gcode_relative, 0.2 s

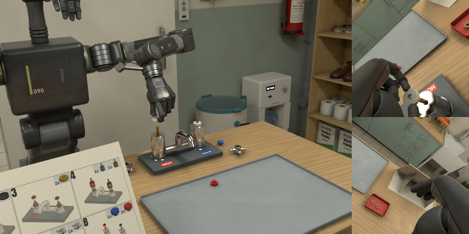R 436 39 1341, 0 0 -100, 100 0 0, 96, tips 15 -12 123, 21 106 124, 4 106 125, -13 107 122, -28 104 102. L 465 262 997, 0 0 -100, -100 7 0, 12, tips 18 -28 106, 18 -65 108, 6 -45 63, -10 -42 56, -22 -42 51. Camera 1453 -177 1402, -84 43 -34, 46 88 -4

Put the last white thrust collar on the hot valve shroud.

T2 G91 G1 X0.5 Y-0.5 Z-3.1 A0.0 B0.0 C0.0 S0.0
